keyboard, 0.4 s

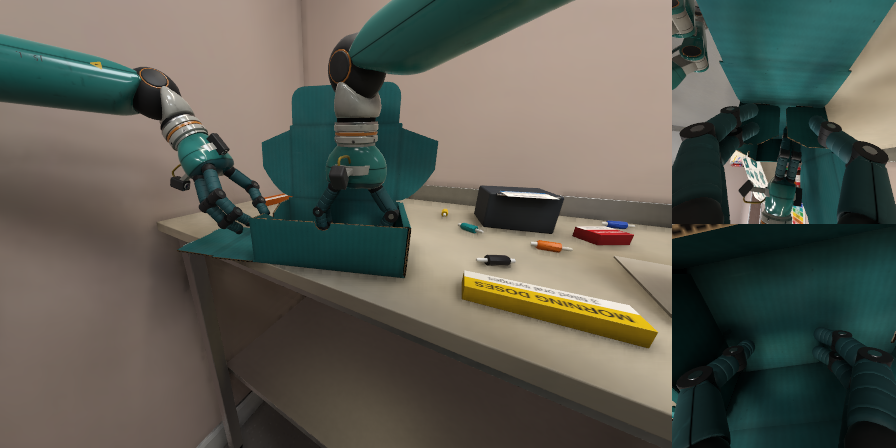R 31 140 354, 2 99 12, -95 -2 31, 65, tips 0 -42 145, 12 40 146, -12 40 146. L -145 107 371, 59 80 -11, 18 0 98, 56, tips 0 37 145, 12 -36 147, -12 -36 146. Base. Head 22 19. Camera 160, 0 32 95, 100 0 0

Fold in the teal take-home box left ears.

R> z4 L> a55 r32 w2 i3 q9 j6
